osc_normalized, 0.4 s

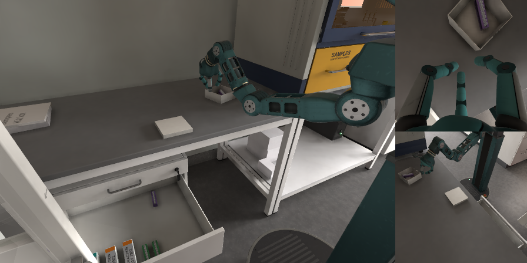R 701 146 965, 29 -25 -92, -83 -54 -12, 30, tips 0 -16 152, 34 19 152, -13 8 152. Camera -228 656 1338, 77 -36 -52, -43 -90 0

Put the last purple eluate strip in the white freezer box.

[-0.406, 0.406, -0.031, -0.062, -0.039, 0.089, 0.60, 0.000, 0.000, 0.000, 0.000, 0.000, 0.000, 0.000, 0.000, 0.000]
